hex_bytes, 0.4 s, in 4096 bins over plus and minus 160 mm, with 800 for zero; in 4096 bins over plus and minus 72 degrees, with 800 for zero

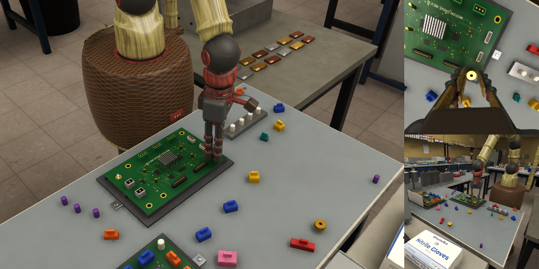R 45 674 738, 0 100 0, 34 0 94, 31. Base. Camera 1610, 1 65 76, 100 -1 0

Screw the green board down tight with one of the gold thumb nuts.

7FB8057FA8037FC268C40800800800
